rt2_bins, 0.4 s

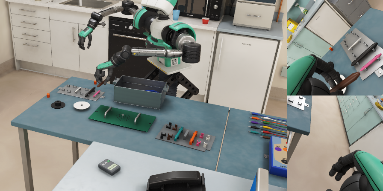R 449 -330 972, -1 1 -100, 97 26 0, 25, tips 15 27 125, 24 67 126, 6 66 125, -10 40 66, -21 39 60. L 558 269 986, 17 4 -98, -67 73 -9, 9, tips 15 -34 124, 24 -57 125, 6 -59 125, -10 -42 56, -22 -41 51. Base. Camera 1170 1825 1750, -43 -78 -45, -89 46 6

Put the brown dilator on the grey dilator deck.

0 128 128 128 128 128 128 189 128 128 128 128 128 128 128 128 128 128 128 128 128 128 128 95 195 113 133 134 127 255 128 128 128 128 128 128 128 128 128 128 127 127 128 127 127 128 128 128
